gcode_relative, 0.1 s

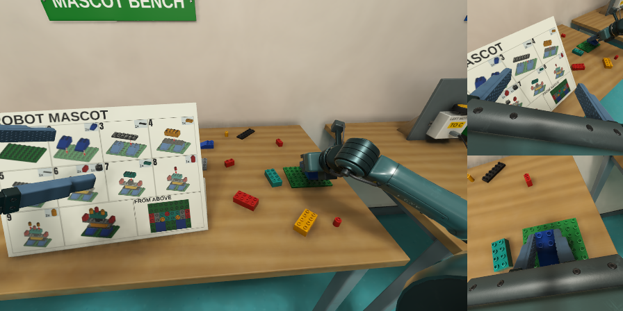R 491 -387 60, 74 -18 -65, -23 -97 1, 30. L 404 139 256, 61 -67 -42, -79 -54 -28, 110. Base. Camera 113 -27 415, 79 -25 -57, -30 -95 0

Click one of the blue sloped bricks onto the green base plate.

T1 G91 G1 X-0.8 Y-9.2 Z-6.3 A0.0 B0.0 C0.0 S0.4
